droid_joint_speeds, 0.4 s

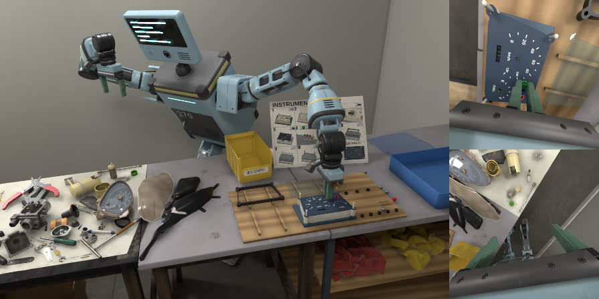R joints 149 40 -71 108 -57 115 -100, 393 -179 376, 0 0 -100, 0 -100 0, 110. L joints 43 121 -63 88 -45 49 -86, 238 730 67, 0 1 -100, -71 -71 0, 11. Torso joints 326. Base. Camera 1243 1065 792, -70 -55 -46, -59 81 -7

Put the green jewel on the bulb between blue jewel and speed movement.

[0.00, 0.00, 0.00, 0.00, 0.00, 0.00, 0.00, 0.00, 0.00, 0.00, -0.01, 0.01, 0.00, -0.02, 0.01, 1.00, 0.000, 0.000, 0.000, 0.000]
